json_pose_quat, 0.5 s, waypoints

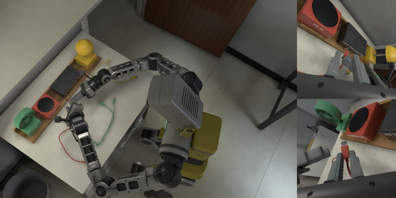R 594 -46 103, 58 74 -35, 42 -64 -65, 15. L 591 -4 141, 56 -60 -57, -15 -75 65, 25. Base. Camera 214 473 1516, 0 -42 -91, -96 -27 12
{"right": {"position": [0.594, -0.046, 0.103], "rotation": [0.422, -0.821, -0.059, -0.381], "gripper": 0.015}, "left": {"position": [0.591, -0.004, 0.141], "rotation": [0.353, 0.884, 0.039, 0.302], "gripper": 0.025}, "base": [0.000, 0.000, 0.000]}

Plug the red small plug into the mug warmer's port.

{"right": {"position": [0.593, -0.046, 0.104], "rotation": [0.421, -0.821, -0.058, -0.381], "gripper": 0.000}, "left": {"position": [0.557, 0.035, 0.141], "rotation": [0.325, 0.870, -0.236, 0.286]}}
